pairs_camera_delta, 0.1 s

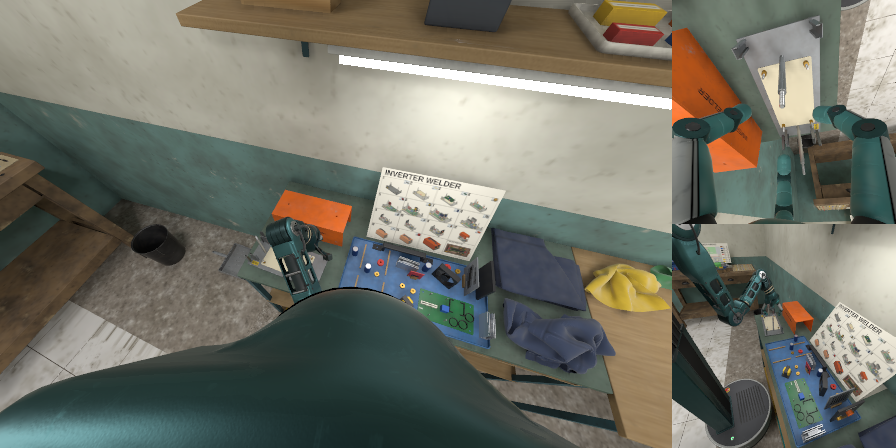R -128 85 768, -28 36 89, -87 29 -39, 80, tips 0 -51 152, 40 23 152, -41 24 152. Base. Camera 844, 0 -54 -84

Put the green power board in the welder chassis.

position x=+48 y=+17 z=-1 rotation rx=-1.5 ry=+2.5 rz=+0.2 grip=-17 thumb thumb_x=+0 thumb_y=+7 thumb_z=+0 index index_x=-10 index_y=-6 index_z=+0 middle middle_x=+10 middle_y=-6 middle_z=+0 | base forward=+0 left=+0 turn_left=+0.0
